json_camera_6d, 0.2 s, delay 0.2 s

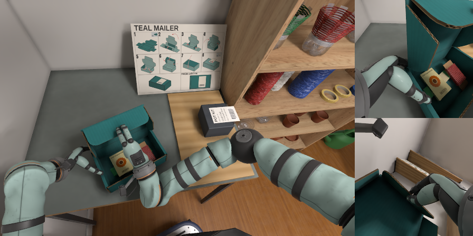R -167 39 515, -54 -65 53, 4 -65 -76, 0, tips 13 34 104, 17 45 106, 3 46 105. L -260 142 585, 63 38 67, 37 61 -70, 81, tips 13 10 103, 18 -88 104, 4 -88 105. Base. Camera 654, 11 -56 -82
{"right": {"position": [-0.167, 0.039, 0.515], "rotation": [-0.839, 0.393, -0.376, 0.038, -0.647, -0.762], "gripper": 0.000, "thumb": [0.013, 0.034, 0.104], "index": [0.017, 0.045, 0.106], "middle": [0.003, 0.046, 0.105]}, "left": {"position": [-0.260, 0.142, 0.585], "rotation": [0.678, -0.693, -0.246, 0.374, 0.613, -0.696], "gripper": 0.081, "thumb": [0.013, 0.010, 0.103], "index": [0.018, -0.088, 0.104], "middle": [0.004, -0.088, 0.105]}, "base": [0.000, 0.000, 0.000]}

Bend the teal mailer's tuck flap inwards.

{"right": {"position": [-0.166, 0.036, 0.511], "rotation": [-0.838, 0.393, -0.378, -0.023, -0.719, -0.695], "gripper": 0.000, "thumb": [0.013, 0.033, 0.104], "index": [0.017, 0.045, 0.106], "middle": [0.003, 0.046, 0.104]}, "left": {"position": [-0.261, 0.144, 0.588], "rotation": [0.683, -0.686, -0.250, 0.373, 0.622, -0.688], "gripper": 0.070, "thumb": [0.003, 0.003, 0.103], "index": [0.018, -0.088, 0.104], "middle": [0.004, -0.088, 0.105]}, "base": [0.000, 0.000, 0.001]}
